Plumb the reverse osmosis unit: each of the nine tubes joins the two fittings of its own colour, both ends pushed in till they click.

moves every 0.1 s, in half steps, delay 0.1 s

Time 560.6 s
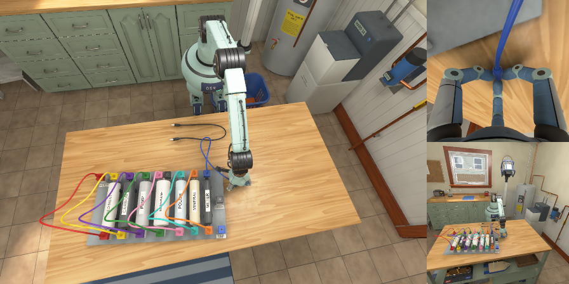C564 R536734309510599490571500570011t500485631i514507631m490505631e517631391

Rt500501499i498498498
Rt500499500i501501500m499501500
Rt500497500i504502500m497502500
Rt500495500i505502500m495503500
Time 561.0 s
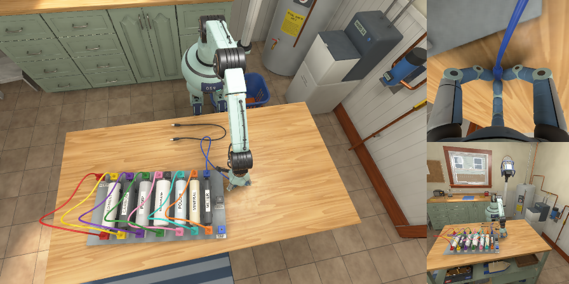C564 R536734309510599490571500570012t500484631i514507631m490505632e517631391

hold
Ri501501501m494503501
Rt500499501i500501501
Ri500501501m497502501
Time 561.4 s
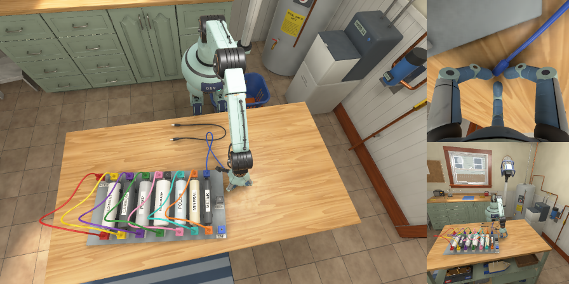C564 R536734309510599490571500570022t500480631i518509631m485508632e517631391

Rt500499501
R500502500m499501500
Rt500500501
R500502500
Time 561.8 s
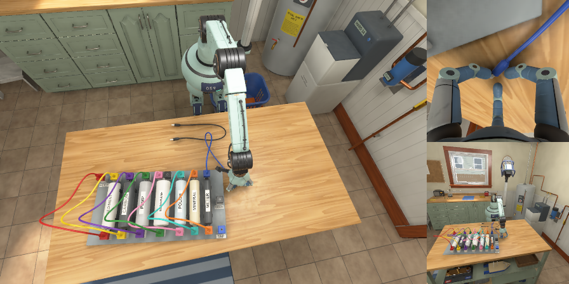C564 R536734309510599490571500570025t500479632i518510632m482510633e517631391

hold
hold
hold
hold
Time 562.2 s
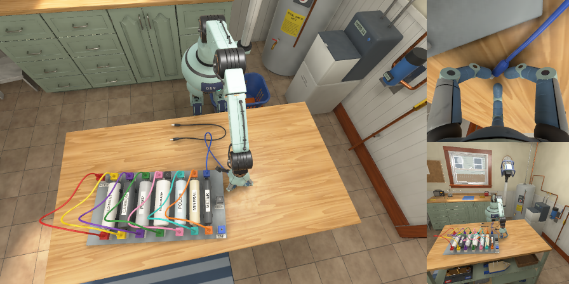C564 R536734309510599490571500570026t500479633i518510632m482511632e517631391

hold
R495500504500502500500
R491500506502504501500
R487500508502506501500
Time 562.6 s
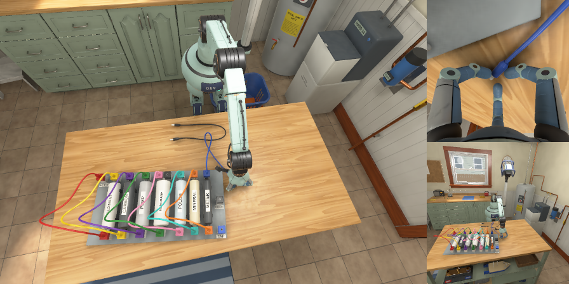C564 R536734309510599490572500569026t500479633i518510632m482511632e517631391

R487502510503506502500
R489502512502506504500
R492500511500506503500
R495498506
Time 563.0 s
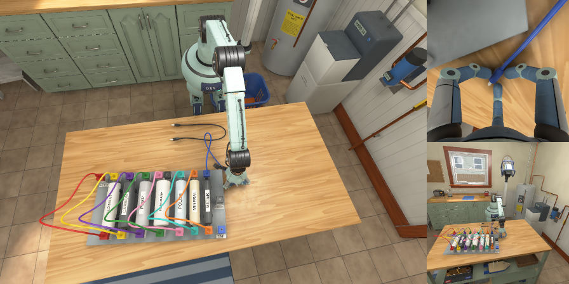C564 R533735312507599491575500566026t500479633i518510632m482511632e516629391

hold
hold
hold
R501504498
R501506498503500500500
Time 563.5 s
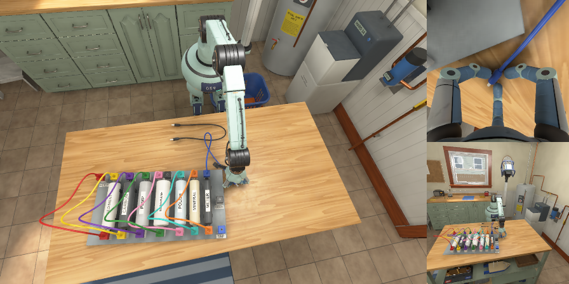C564 R532734312507599491576500565026t500479633i518510632m482511632e516628392

R501506498
R500504500
R500502500
R500504500
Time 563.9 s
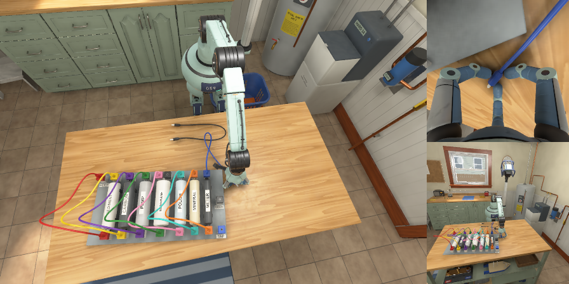C564 R533736312507599493576499565026t500479633i518510632m482511632e516630391

R500506500
R500500500
Ri501501501
hold
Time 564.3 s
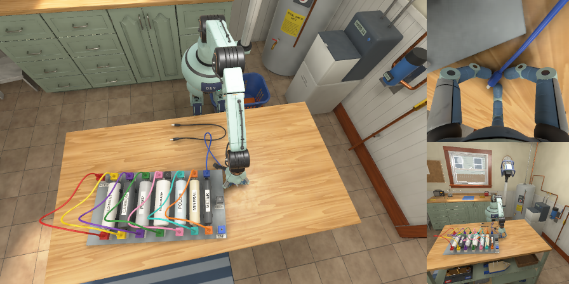C564 R533736312507599493576499565026t500479633i518510632m482511632e516630391

hold
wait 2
Rt500504500i498499501m503498500
Rt500505500i496498501m504498500
Rt500505500m504498500
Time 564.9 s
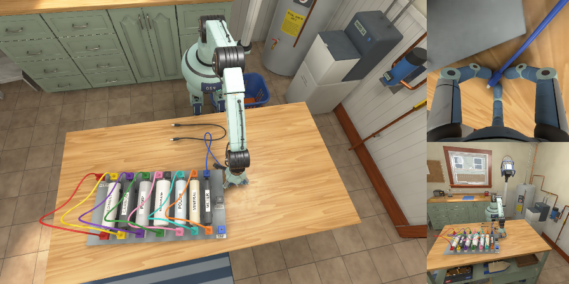C564 R533736312507599493576499565023t500481633i517510632m483510633e516630391

R501502498t500499500i496497500m501500500
Rt500501499i498498499m502498499
Rt500506495i492495494m508494494
R500502500t500512492i487492489m514491489
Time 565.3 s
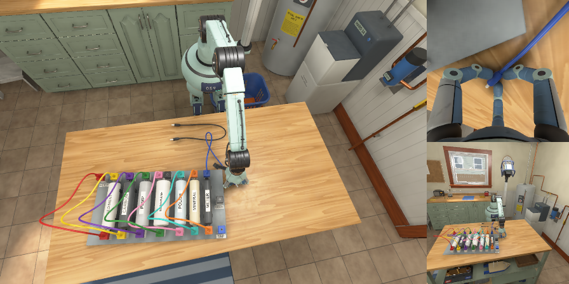C564 R533736312507599493576499565019t500482633i514508633m485509633e516630391

Rt500511493i487492490
Rt500509495i491493494m508494494
hold
hold
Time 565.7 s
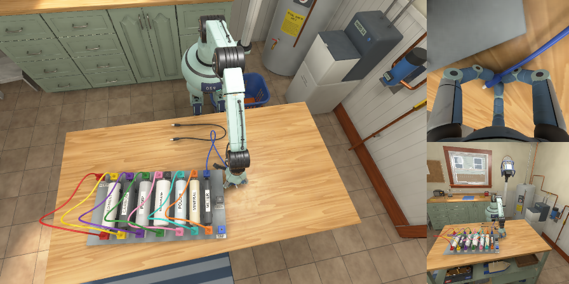C564 R533736312507599493576499565010t500484631i509508629m491507629e516630391

R500502500t500510495m507494495
hold
hold
R500502500
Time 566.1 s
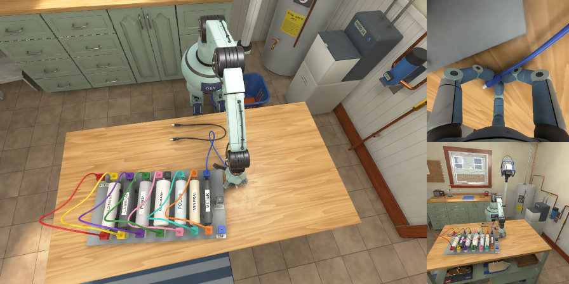C564 R533736312507599492576499565010t500484632i510508630m492507630e516630391

Ri491492494
Rt500511494i491492493m508493493
Rt500512493i489491492m509492492
Rt500513492i488490490m511491490
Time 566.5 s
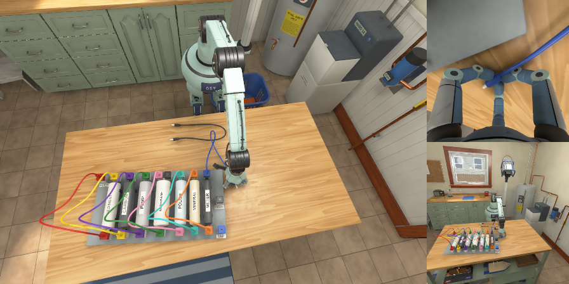C564 R533736312507599492576499565010t500484632i509509630m492507630e516630391

R500498500t500514492i487489490m512491490
R500490500
R500482500t500512494i491491493m508492494
R500476500t500511494i492492494m506493494
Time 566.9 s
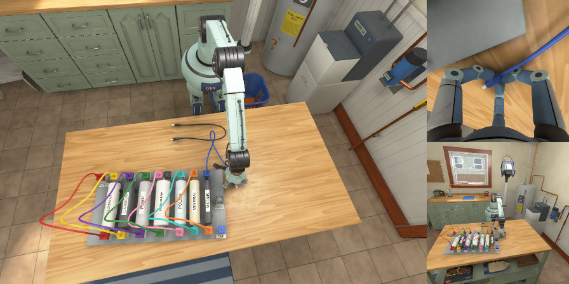C564 R533735312507599493576499565009t500484632i509509630m493508630e516629392

R500470500
R500466500i491491493
R500474500
hold
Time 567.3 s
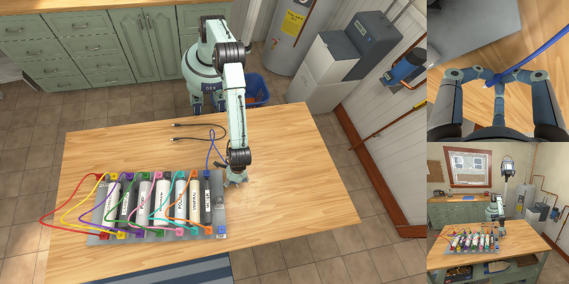C564 R533729312507599492576499565009t500484633i509509630m493508630e516626393

hold
R500500500
hold
hold
R500474500502522507500
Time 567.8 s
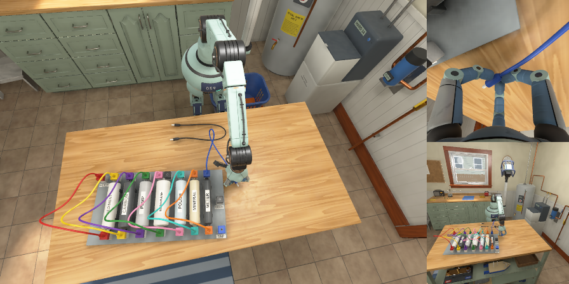C564 R533728312507599492576499565009t500484633i509509631m493508630e516625393

R502444501508544513500
R504418511510562517500t500512493i490491492m507492493
R503410522512574521500t500513492i489490491m509491492
R503416547512580524500t500515491i487489489m510490490
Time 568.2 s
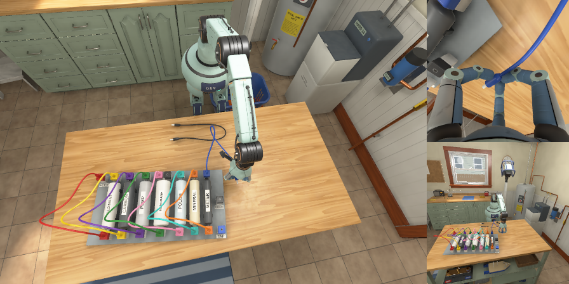C564 R533715314496600497594505535009t500484633i509509631m493508630e518622395

R502430571512582524500t500515490m511490489
R501440586513582522500
R499446589513582522500
R491446586515580524500
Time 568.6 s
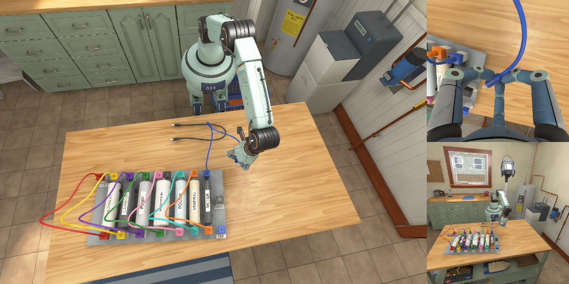C564 R532700329482598512595520477009t500485633i508509630m493508630e522612400

R479442579515580524500
R456438559515580521500
R436436540515580521500
R428438509515580521500
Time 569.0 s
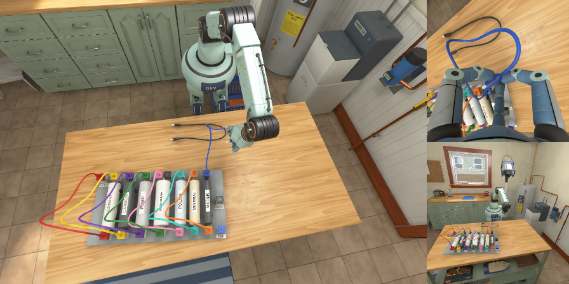C564 R525687344481593532562537431009t500485633i508509630m493508630e520605405

R436442482510578520500
R469456462491558508500
R504472451469536495500
R529482444452530484500
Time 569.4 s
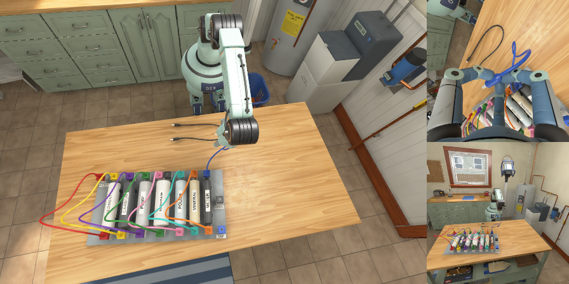C564 R517675338493594535517535408009t500485633i508509630m493508630e511606402

R538488439444530478500
R542490434442534474500
R546492432444536471500
R550492430447540471500
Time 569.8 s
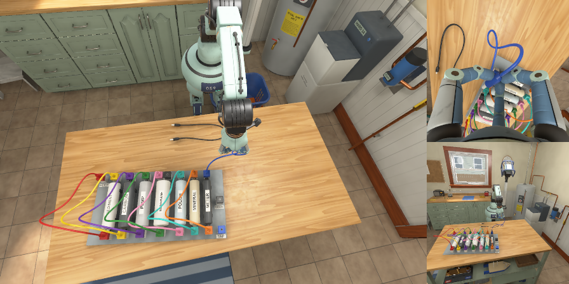C564 R526673323515599494494495400009t500485633i508509630m493508630e509595412

R548494431449542472500
R550494430450544470500
R548494428453546470500
R544500423453548470500
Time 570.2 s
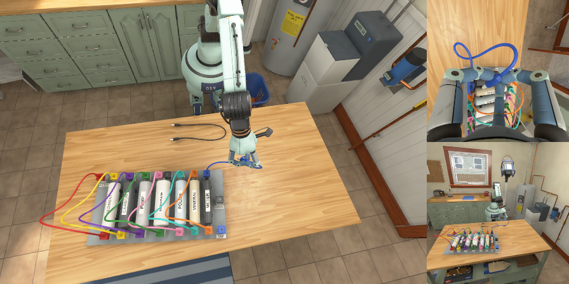C564 R536671309526587459464470412009t500485633i508509630m493508630e510590417

R540508423456546472500
R527514440467538478500
R514516458476528485500
R505518466481522489500
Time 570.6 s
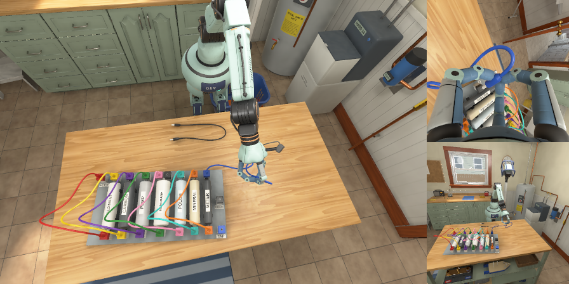C564 R543672294524568430433459438009t500485633i508509630m493508630e513592416

R502518467483522490500t500514492i489489491m509491491
R504518468484522491500t500511494i492491494m507492494
R507510480i491491493
R505502494496504499500
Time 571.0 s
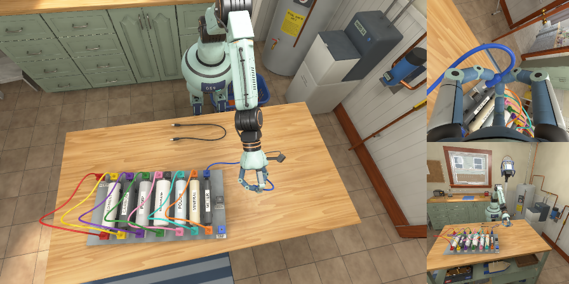C564 R543676287517558420422459453009t500485633i508509631m493508630e516596412

Rt500512493m507492493
hold
hold
hold
hold
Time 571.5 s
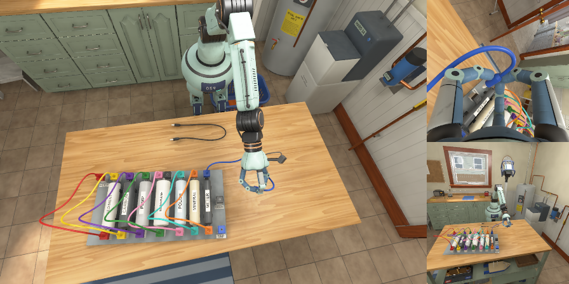C564 R544676287516557420422458454009t500485633i508509631m493508631e517597411

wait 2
R493528472482520487500
R486556445466542475500
R488570436457548471500t500513492i490490491m508491492
R477566441453550476500t500514491i488489490m510490491
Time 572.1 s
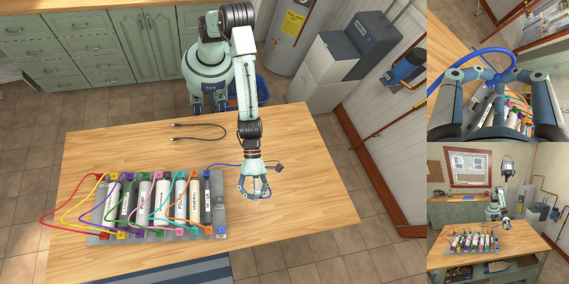C564 R542682279506543410410463476009t500485633i508509631m493508631e519603407

R470560450457544483500t500515490i487488488m511490489
R465556457464538488500t500516490i486488488m512489489
R459550462478526493500
R455544467488516499500
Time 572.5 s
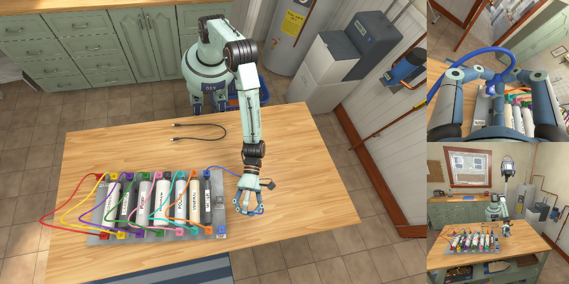C564 R534695268481516403405473514009t500485633i508509631m494508631e526630393

R448538469494512501500t500514491i488489490m510490490
R448540469497510500500t500513492i490490492m508491492
R450538470497510500500t500512493m507492493
R451536472497510500500
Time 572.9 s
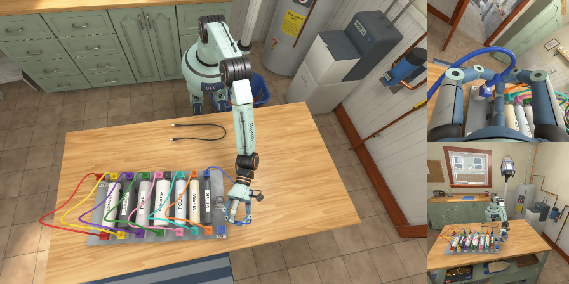C564 R524702262474514404406474522009t500485633i508509631m494508631e524640390

R462526477497508500500
R475518487499506502500
R485510494499504502500
R494504495
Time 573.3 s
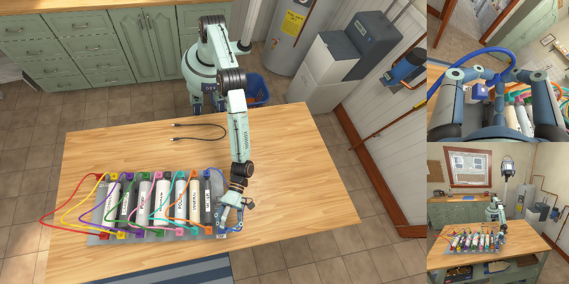C564 R516708257468512406408473528009t500485634i508509631m493508631e521652387

R497502498498502499500
hold
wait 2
R497502500
R495506504500502497500
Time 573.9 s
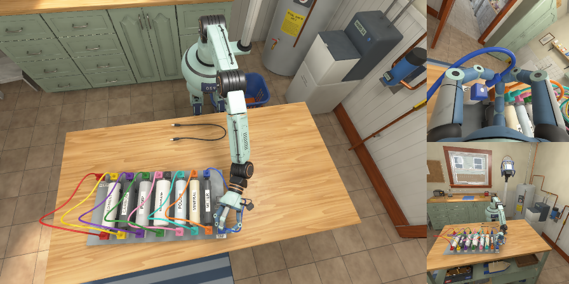C564 R516708257467512406408474529009t500485634i508509631m493508631e521653387

hold
R499502502500502500500
R500504500
R500508500
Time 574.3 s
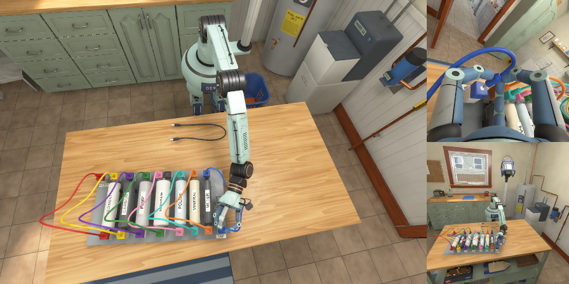C564 R515709258466512407408475530009t500485634i508509631m493508631e521653387

R498508499
R497508498
R497508498
R497508498
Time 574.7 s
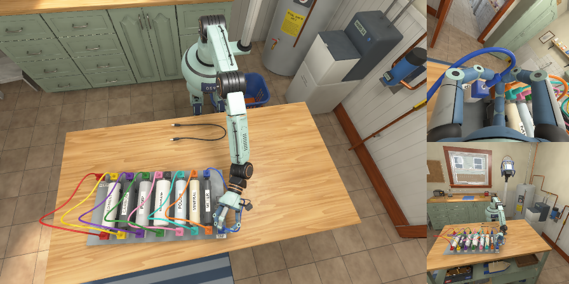C564 R515710257466512407408475530009t500485634i508509631m493508631e521655387

R498508499
R500508500
R502512501t500513492m508491492
R502514501t500514490i488489489m510490490
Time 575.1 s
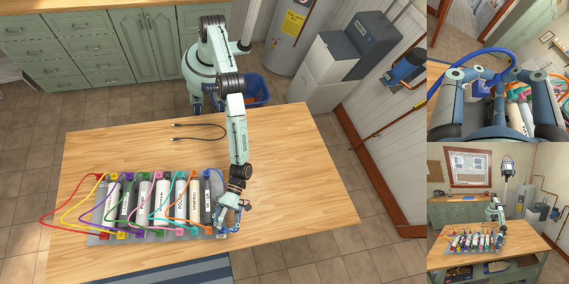C564 R514712257466512407408475530009t500485634i509509631m494508631e521657387

Rt500516490i486488488m511489489
Rt500516489i485488487m512489488
hold
hold
R500510500510500497500t500521484i479484479m517485480
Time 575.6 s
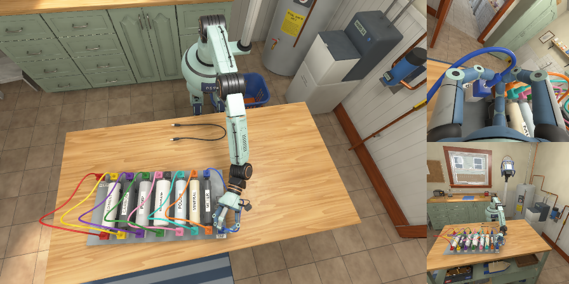C564 R515712257466512407408475530009t500485633i509509631m494508631e521657387

R500510500519500494500t500524481i476482475m520483476
R500510500523500492500i476482474m520483475
R502510501522498491500
R502516501515498494500
